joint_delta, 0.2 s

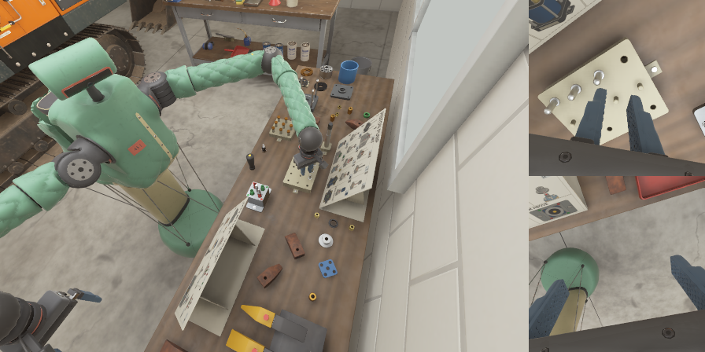R joints 27 103 -7 119 -69 102 -153, 507 -580 359, 0 0 -100, 0 -100 0, 110. L joints 93 44 -96 98 92 -86 12, 818 208 111, -1 0 -100, -67 -75 1, 24. Torso joints 647. Base. Camera 968 -386 984, -30 48 -83, 90 42 -8

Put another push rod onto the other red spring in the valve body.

R502500497500500500499500 L487502498477488510476500
